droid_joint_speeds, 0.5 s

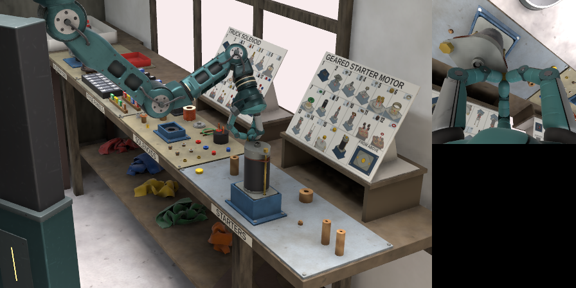R joints 34 37 80 -41 -106 -112, 451 -329 211, 2 0 -100, 45 89 1, 6, tips 0 -12 137, 11 6 137, -9 5 134. Torso joints 828. Base. Camera -1070 -1146 951, 78 48 -40, 52 -85 0

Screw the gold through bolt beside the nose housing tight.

[0.12, -0.27, 0.61, 0.73, 0.60, -1.53, 0.95, 0.000, 0.000, 0.000, 0.000, 0.000, 0.000, -0.003, 0.002, 0.004, 0.000, 0.000, 0.000, 0.000]
